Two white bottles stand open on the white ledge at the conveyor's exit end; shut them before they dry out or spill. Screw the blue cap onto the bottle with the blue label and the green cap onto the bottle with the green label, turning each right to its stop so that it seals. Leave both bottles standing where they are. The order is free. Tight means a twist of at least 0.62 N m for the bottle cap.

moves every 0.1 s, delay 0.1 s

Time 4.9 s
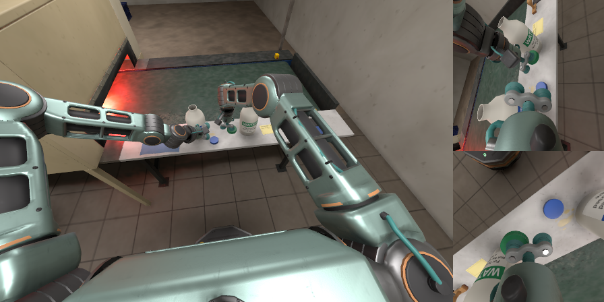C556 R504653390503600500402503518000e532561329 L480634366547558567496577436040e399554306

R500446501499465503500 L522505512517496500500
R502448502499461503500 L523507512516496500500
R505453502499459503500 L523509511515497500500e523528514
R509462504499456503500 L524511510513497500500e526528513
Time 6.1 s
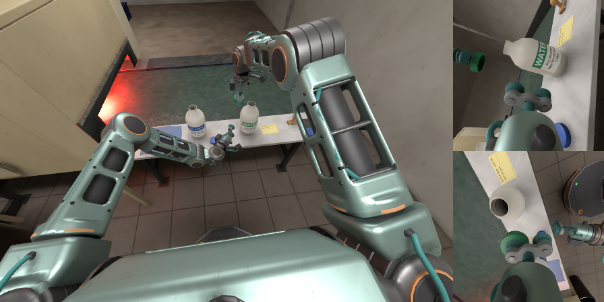C556 R519616397499600501509501400000e537536322 L509649378538516591500599483040e434584319

R524501510497455500500 L523515507507499500500
R523501510497454499500 L523515507507498500500
R523501510497455498500 L522514508507498500500
R524502510498455499500 L521513511506498500500
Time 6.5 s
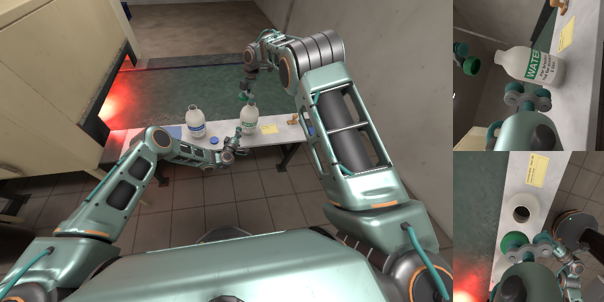C556 R529616402499600500568501427000e543542327 L519655382536506593500600494040e447595317

R524502509498457499500 L520512514505499500500
R520501508498463499500e512514507 L515507515503499500500
R515500506499470498500e508509504 L508503514
R509499503500480497500e503508503 L503500510
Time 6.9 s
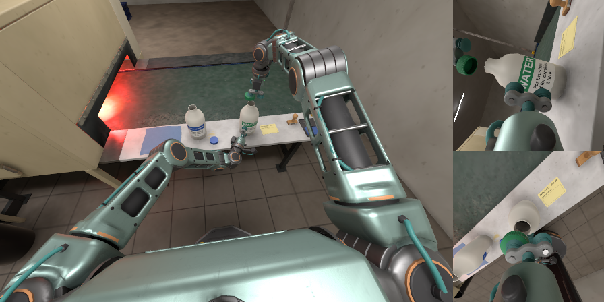C557 R538616406497600498597502477000e551550331 L526659387535500594500600500040e457605312

R505501502500489496500e500509503 L501499506
R502504501500496496500e497505501
R501507500501499496500e496505500
R500506499e495505500
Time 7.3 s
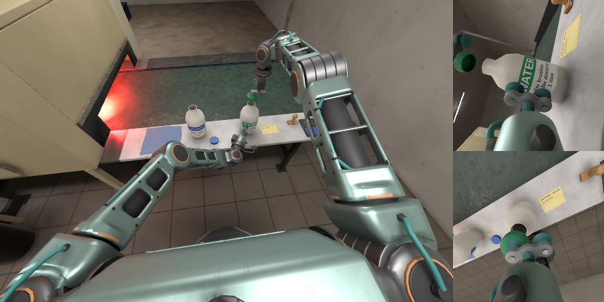C556 R540618407499600499600501491000e554552332 L527659390535500594500600500040e459607312

R499504499e496503500
R500502500500500496500e497500499
R500501500e498501499
Re498501499
